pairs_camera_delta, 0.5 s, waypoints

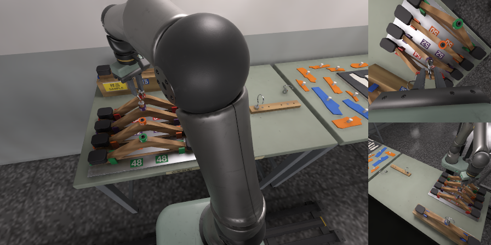R -170 -119 595, 0 62 79, -63 61 -48, 21. Base. Camera 626, 0 -62 -79

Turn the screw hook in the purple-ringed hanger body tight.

position x=+0 y=+1 z=+1 rotation rx=+0.0 ry=-9.9 rz=-12.7 grip=+40 | base forward=+0 left=+0 turn_left=+0.0
